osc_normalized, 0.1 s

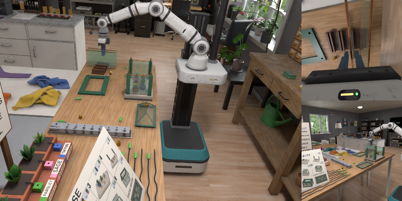R 15 -686 121, -2 0 -100, -100 10 2, 18. Base. Camera 1712 -427 733, -86 6 -50, 2 100 8

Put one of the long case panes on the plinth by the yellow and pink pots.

[0.000, 0.000, 0.000, 0.000, 0.000, 0.000, 0.99, 0.000, 0.000, 0.000]
